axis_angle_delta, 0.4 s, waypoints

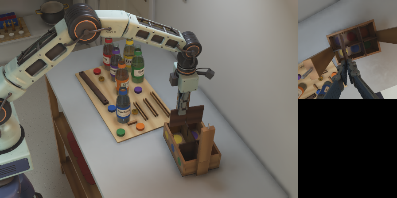R 644 -62 193, -1 1 -100, -17 -99 0, 4. Base. Camera 35 -1055 1309, 32 66 -68, 91 -41 3

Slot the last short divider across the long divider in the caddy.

position: 1.0 -1.1 -0.6; rotation: -0.05 -0.16 0.99 3.0; gripper: 0.0
base: 0.0 0.0 0.0
